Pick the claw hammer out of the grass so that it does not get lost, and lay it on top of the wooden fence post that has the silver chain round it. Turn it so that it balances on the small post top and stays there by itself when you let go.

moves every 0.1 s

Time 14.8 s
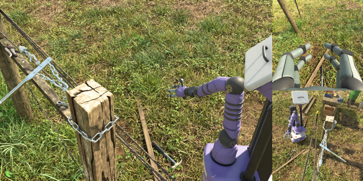C538 R559801629439547564575506566037t518473646i518526647m482526647r482474647e627718534

R501532496493504490500e472504499
R503529497494504492500
R503525497495503493500
R503520498496503494500
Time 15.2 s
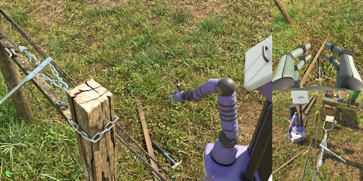C538 R560815628450560563579502561037t518473646i518526647m482526647r482474647e615719534

R503515498496502495500
R503510499
R501504500499501499500
hold
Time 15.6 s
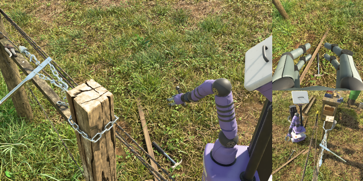C538 R561820627454564562580500559037t518473646i518526647m482526647r482474647e611720534

hold
hold
R500514500
R499529501
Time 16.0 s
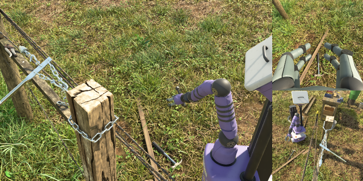C538 R561822627455564562581500559037t518473646i518526647m482526647r482474647e608721535

R499543501e443524512
R500550501e435533516
R500554500e436541519
R501554498e443546521
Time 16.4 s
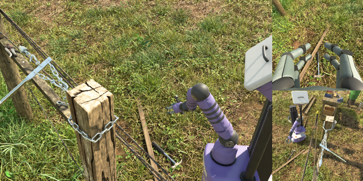C538 R561843628455564562581500559037t518473646i518526647m482526647r482474647e582735541

R502554497500499500500e450550522
R503554496e455553521
R504554495e461556520
R505554494e466558518
